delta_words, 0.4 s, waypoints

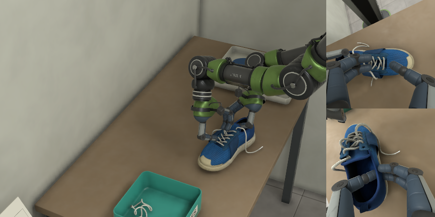R 226 1160 1479, -57 75 -34, -50 1 87, 0, tips 0 -11 128, 12 3 128, -12 10 132. L 178 1106 1372, 49 87 -9, -69 33 -64, 34, tips 0 26 130, 12 -25 131, -12 -25 131. Base. Camera 1213, -1 59 81, 100 1 0

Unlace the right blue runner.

R down 6 tipaway 1 tipleft 1 close 1t500515490i500491494m500484490 L right 6 up 25 away 29 tipaway 21 ccw 9 tipleft 9 open 1t500500500i500500500m500500500 B500500500
